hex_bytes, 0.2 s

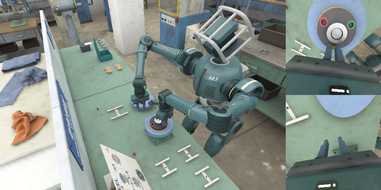R -64 815 848, 0 100 0, 92 0 40, 32. L 77 785 682, -1 100 0, 62 0 78, 12. Base. Camera 912, -4 63 77, 100 6 0

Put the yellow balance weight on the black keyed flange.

800800800800800800B697FE7FF801800800800C4B800800800
